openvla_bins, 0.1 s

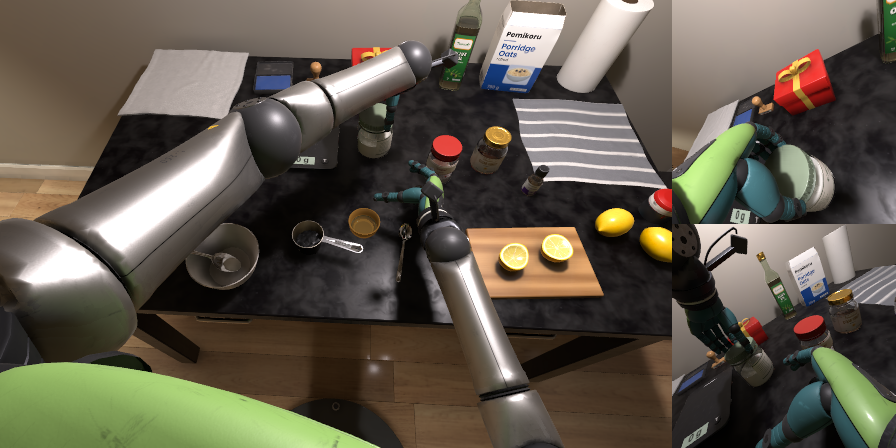R 131 -90 774, -64 -30 71, 70 -60 38, 96, tips 15 -12 123, 23 106 124, 6 106 125, -10 40 66, -22 39 60. L 100 -256 841, 0 54 84, 39 78 -49, 73, tips 15 -4 125, 21 -91 126, 4 -93 125, -12 -88 121, -27 -89 109. Camera 687, 0 -53 -85

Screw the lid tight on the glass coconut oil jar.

128 128 128 128 128 128 255 128 128 128 128 128 128 128 128 128 128 128 128 128 128 128 128 127 128 128 128 128 154 128 128 128 128 128 128 128 128 128 128 128 128 128 128 128
